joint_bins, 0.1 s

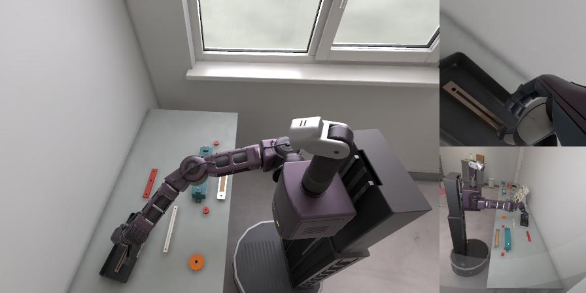R joints 87 1 -108 50 60 -65 83, 669 2 47, 2 -2 -100, 94 -35 3, 25, tips 13 20 104, 20 57 105, 6 57 105, -8 35 48, -18 34 44. Torso joints 602. Base. Camera 299 283 942, -1 -62 -78, -100 7 -4

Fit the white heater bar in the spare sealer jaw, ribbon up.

134 136 130 147 128 121 133 79 128 128 128 128 128 128 128 128 128 128 127 127 128 128 130 128 128 128 128
